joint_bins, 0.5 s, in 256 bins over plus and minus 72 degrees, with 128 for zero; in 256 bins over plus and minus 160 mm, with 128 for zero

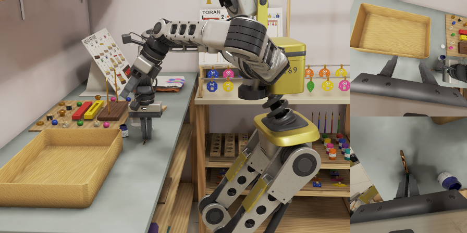R joints 92 23 -106 104 -92 75 6, 396 -49 12, 0 0 -100, 96 -27 0, 6. L joints 133 55 -116 123 -91 61 50, 458 170 236, 55 -20 -81, -34 -94 0, 58. Torso joints 320. Base. Camera 506 1539 591, -13 -94 -31, -99 14 -4

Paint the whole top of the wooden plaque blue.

141 134 140 136 143 141 131 0 122 126 134 124 144 122 138 118 128 128 128 128
